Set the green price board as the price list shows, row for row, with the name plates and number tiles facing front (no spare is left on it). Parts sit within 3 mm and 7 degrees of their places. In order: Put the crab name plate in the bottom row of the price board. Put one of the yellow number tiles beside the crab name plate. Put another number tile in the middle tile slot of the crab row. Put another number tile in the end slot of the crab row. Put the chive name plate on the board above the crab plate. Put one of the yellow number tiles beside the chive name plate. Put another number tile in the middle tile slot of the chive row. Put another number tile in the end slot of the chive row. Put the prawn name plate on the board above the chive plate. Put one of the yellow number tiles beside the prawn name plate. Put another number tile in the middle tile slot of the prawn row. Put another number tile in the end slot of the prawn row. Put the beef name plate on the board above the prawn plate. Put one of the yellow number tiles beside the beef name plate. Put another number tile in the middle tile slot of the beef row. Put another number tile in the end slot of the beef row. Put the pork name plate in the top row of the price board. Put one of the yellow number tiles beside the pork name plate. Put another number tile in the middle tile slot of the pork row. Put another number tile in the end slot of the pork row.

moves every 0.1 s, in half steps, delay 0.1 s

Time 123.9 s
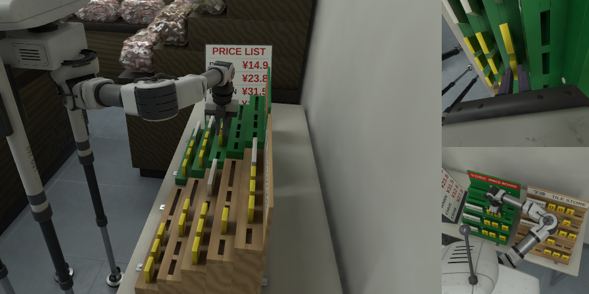C533 R503659509500600500600500490011e465588428

hold
hold
hold
R500486500
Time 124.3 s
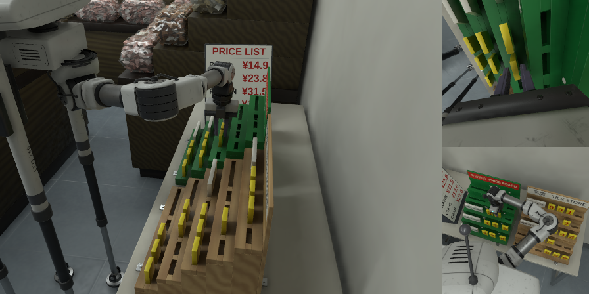C533 R503659509500600500600500490022e465588428

R500462497
R493450474
R481454434
R472474404
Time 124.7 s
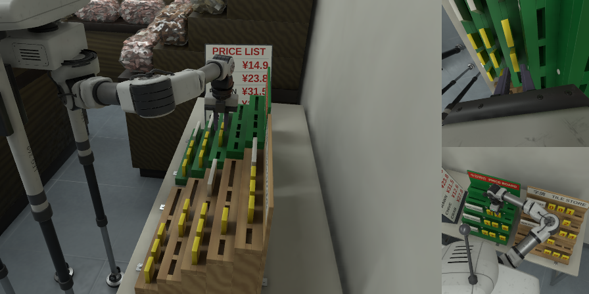C533 R502652506500600500600500490022e463585426

R468494390
R467508387
R467514387
R467516387
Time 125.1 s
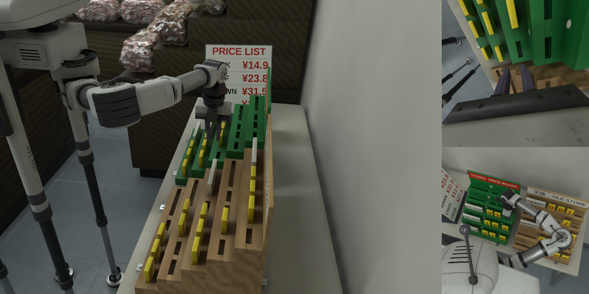C533 R496650484500600500600500490022e446584411

R467516387
R467516387
R467516387
R467518387
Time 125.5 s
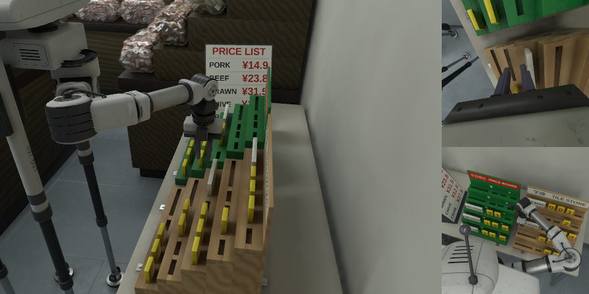C533 R489654461500600501600500490022e426587400

R469516388
R470518389
R469522394
R474530410
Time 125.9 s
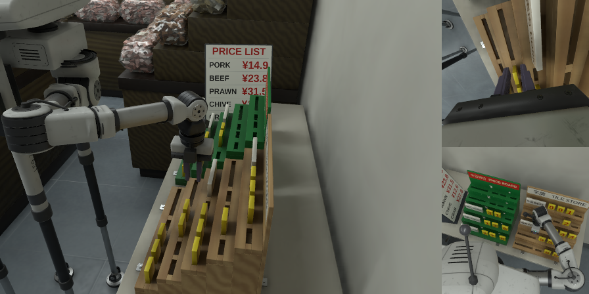C533 R482658436500600501600500490022e402592394

R481536437
R490540464
R497536485497500500500
R498524496
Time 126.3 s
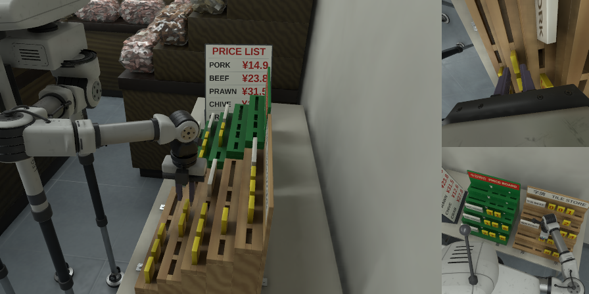C533 R480665427500600501600500490022e396595393

R500512500
hold
hold
hold
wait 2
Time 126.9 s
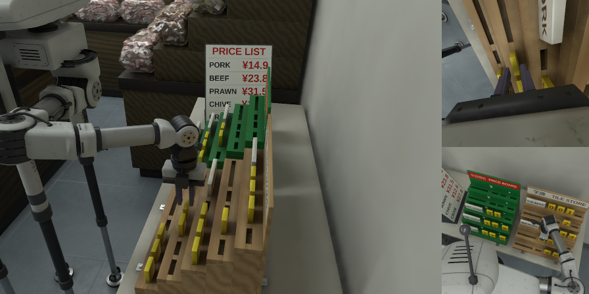C533 R480667427500600500600500490022e396596393

R501508506
R501518508
R501526506
R502528501
R500526500
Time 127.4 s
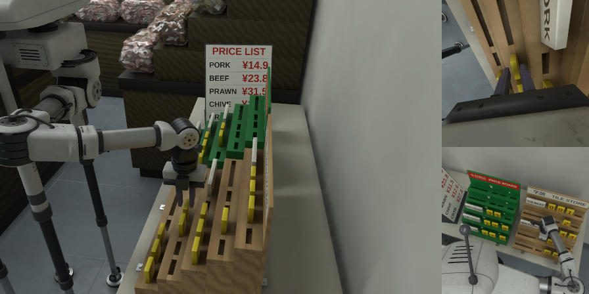C533 R480670428500600500600500490022e397597393

R500518500
hold
R500502500
hold
